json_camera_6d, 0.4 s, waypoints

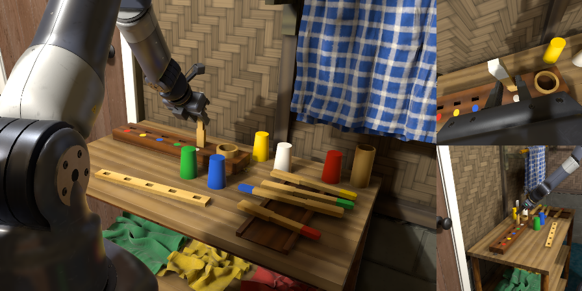R -52 -75 1030, 35 41 84, 86 22 -46, 30. Base. Camera 466, 2 -92 -40
{"arm": {"position": [-0.052, -0.075, 1.030], "rotation": [0.369, -0.887, 0.278, 0.862, 0.215, -0.459], "gripper": 0.030}, "base": [0.000, 0.000, 0.000]}

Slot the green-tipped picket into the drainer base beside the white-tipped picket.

{"arm": {"position": [-0.056, -0.074, 1.019], "rotation": [0.372, -0.887, 0.274, 0.862, 0.221, -0.456], "gripper": 0.027}, "base": [0.000, 0.000, 0.000]}
